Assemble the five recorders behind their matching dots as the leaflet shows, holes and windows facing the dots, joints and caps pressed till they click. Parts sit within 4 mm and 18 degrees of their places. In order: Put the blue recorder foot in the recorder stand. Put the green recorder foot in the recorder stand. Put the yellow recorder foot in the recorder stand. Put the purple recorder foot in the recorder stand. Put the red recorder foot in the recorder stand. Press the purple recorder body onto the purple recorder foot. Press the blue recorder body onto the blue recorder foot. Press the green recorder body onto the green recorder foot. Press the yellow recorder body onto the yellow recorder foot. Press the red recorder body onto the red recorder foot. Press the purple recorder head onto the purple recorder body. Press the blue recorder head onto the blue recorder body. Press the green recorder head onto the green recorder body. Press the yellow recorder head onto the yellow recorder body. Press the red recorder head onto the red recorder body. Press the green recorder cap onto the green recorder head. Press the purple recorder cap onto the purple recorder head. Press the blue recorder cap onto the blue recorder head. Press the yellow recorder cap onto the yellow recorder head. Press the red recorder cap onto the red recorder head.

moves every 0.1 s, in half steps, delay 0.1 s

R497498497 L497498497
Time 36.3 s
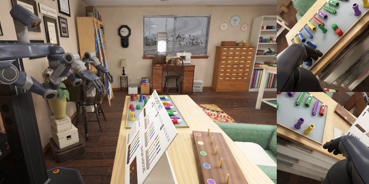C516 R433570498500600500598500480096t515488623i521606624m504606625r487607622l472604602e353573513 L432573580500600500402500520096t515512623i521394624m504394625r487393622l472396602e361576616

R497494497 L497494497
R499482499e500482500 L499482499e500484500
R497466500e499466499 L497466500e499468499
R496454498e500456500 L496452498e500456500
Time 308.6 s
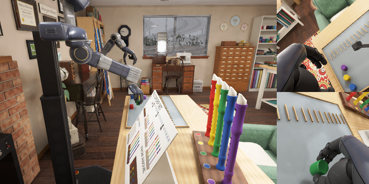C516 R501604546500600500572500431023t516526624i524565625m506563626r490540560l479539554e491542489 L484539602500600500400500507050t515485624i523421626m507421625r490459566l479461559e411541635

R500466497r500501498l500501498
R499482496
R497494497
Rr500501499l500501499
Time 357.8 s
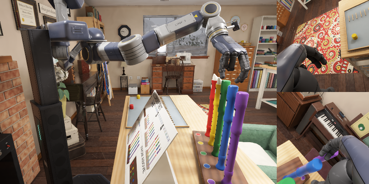C516 R578525390501600500534499406052t515513624i524580625m507580625r490541563l478539557e495504409 L427539610500600500410499456050t515485624i523421626m507421625r490459566l479461559e348541603

R460510605494456503500r500500502e471524475
R462514605494454503500r500500502l501500501
R461518604497454503500r500499501
R460522605497454503500
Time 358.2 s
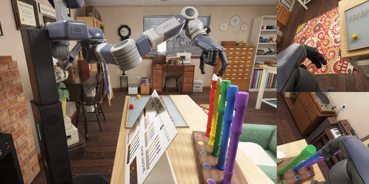C516 R571526413501600494562495422052t515513624i523580625m507580625r490541565l479539559e489509404 L427539610500600500410499456050t515485624i523421626m507421625r490459566l479461559e347541603

R460522605496454501500e493524496
R461524604497454500500e496520498
R463524602500456500500e503526503
R461526604500456500500e510528510
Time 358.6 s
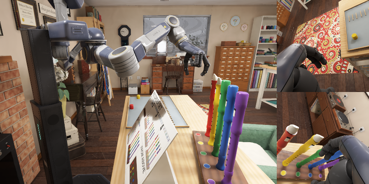C516 R563531435503600491585493448052t515513624i523580625m507580625r490540566l479539559e488515403 L427539610500600500410499456050t515485624i523421626m507421625r490459566l479461559e348541603

R461528601500454500500e510524510
R461528601501454501500e512520513
R463528600501454501500e518522519
R463528600501454501500e521522522
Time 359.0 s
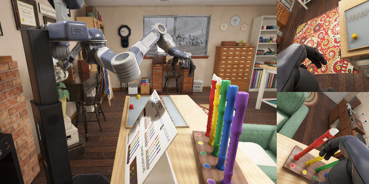C516 R555537458506600492598493480052t515513624i523580625m507580625r490540566l479539559e490520405 L427539610500600500410499456050t515485624i523421626m507421625r490459566l479461559e348541603

R463532600503456503500e524522525
R463532600503456503500e525522526
R463532597503456503500e526522530
R463532597503456503500e528520532
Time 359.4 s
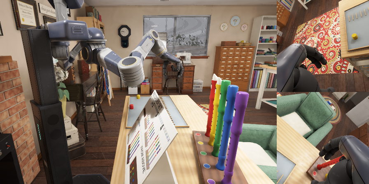C516 R547544481506600495599494514052t515513624i523580625m507580625r490540566l479539559e495525410 L427539610500600500410499456050t515485624i523421626m507421625r490459566l479461559e347541603

R463532597504454504500e529520539
R463532597503454506500e532520545
R464534595503456506500e532518547
R465536597503458506500e533516552
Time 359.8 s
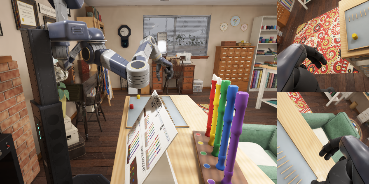C516 R540551503504600498588497547052t515513624i523580625m507580625r490540566l479539559e501529419 L427539610500600500410500456050t515485624i523421626m507421625r490459566l479461559e348541603

R463538600501462504500e536516560
R461538604501470504500e537516573
R460540605501484501500e536514584
R458542607e535512594
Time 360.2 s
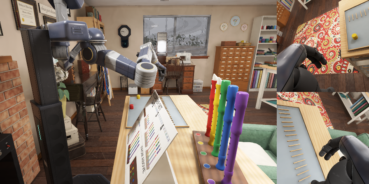C516 R532560526500600499571500570052t515513624i523580625m507580625r490540566l479539559e509532432 L427539610500600500410499456050t515485624i523421626m507421625r490459566l479461559e348541603

R458542607e529512600
R458542607e520512605
R460544605e511516606
R458546604e501516605
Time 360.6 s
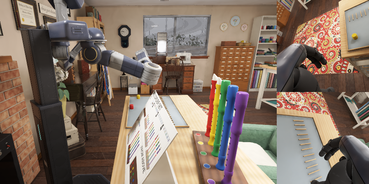C516 R523570550500600499570500571052t515513624i523580625m507580625r490540566l479539559e516534454 L427539611500600500410499456050t515485624i523421626m507421625r490459566l479461559e347541603

R458546604e492514605
R460548602e482514603
R460552602e474514603
R461552601e467510601
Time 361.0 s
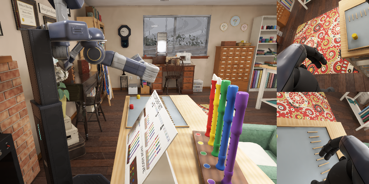C516 R514581574500600499570500572052t515513624i523580625m507580625r490540566l479539559e515537478 L427539611500600500410499456050t515485624i523421626m507421625r490459566l479461559e347541603

R460554600503500500500e458510598
R460556597e450508595
R466556586
R473554570
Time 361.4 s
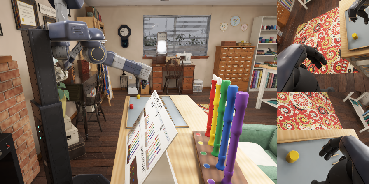C516 R505593597500600499570501572052t515513624i523580625m507580625r490540566l479539559e506539500 L427539611500600500410500456050t515485624i523421626m507421625r490459566l479461559e347541603

R481548546
R490538527
R497522511
hold
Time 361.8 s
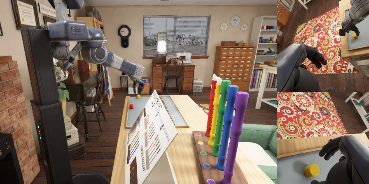C516 R500604609500600500570500572052t515513624i523580625m507580625r490540566l479539559e496542512 L427539611500600500410500456050t515485624i523421626m507421625r490459566l479461559e347541603

hold
R502498496500500500500
hold
Rt500503500i500498500m500498500
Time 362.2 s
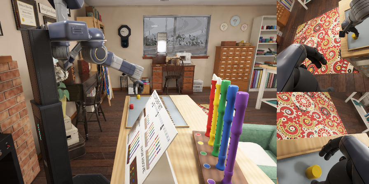C516 R501605609500600500570500572052t515513624i523580625m507580625r490540566l479539559e495542512 L427539611500600500410500456050t515485624i523421626m507421625r490459566l479461559e347541603

R503508494t500505500i500495500m500495500
R506524492t500505500
R504532493t500504500i500495500m500495500
R502532496t500504500i500496500m500495500
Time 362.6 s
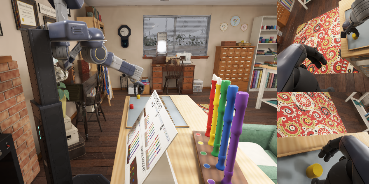C516 R501609608500600500570500572043t515518624i523576625m507575625r490540566l479539559e495543512 L427539611500600500410500456050t515485624i523421626m507421625r490459566l479461559e347541603

R500524497t500504500i500496500m500495500
R500516497t500504500i500496500m500495500
R499508496t500504500i500496500m500495500
R499502496t500504500i500496500m500495500
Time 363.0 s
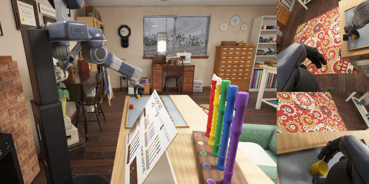C516 R501614608500600500570500572032t515522624i523570625m506569625r490540566l479539559e493545512 L427539611500600500410500456050t515485624i523421626m507421625r490459566l479461559e347541603

R500500497t500504500i500496500m500495500
Rt500504500i500496500m500495500
Rt499500500i500496500m500501500
Ri500496500
